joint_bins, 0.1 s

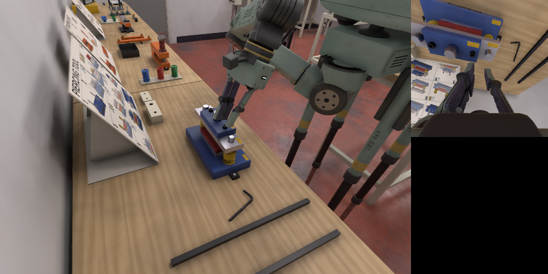R joints 64 107 -53 124 -76 99 54, 629 25 174, 39 2 -92, -21 98 -6, 21. Torso joints 584. Base. Camera 870 406 477, -33 -69 -64, -91 41 3

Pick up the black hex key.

124 126 127 128 127 129 103 45 128 128 128 128
